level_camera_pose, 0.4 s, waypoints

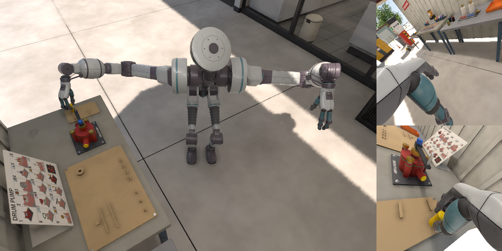R -825 1174 1215, -1 100 -4, -21 -4 -98, 22, tips 21 36 153, 34 79 155, 9 79 155. L 705 971 907, 0 100 0, -2 0 100, 119, tips 21 14 152, 30 -130 154, 6 -130 154. Base. Camera 1230, 0 75 66, 100 0 0
R294793554499600496479496402022t500500500i500500500m500500500 L676743477500600500498500600119t500500500i500500500m500500500 B500500500

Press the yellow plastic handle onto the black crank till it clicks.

R294793554499600496479496402004t501505499i500496500m500496500
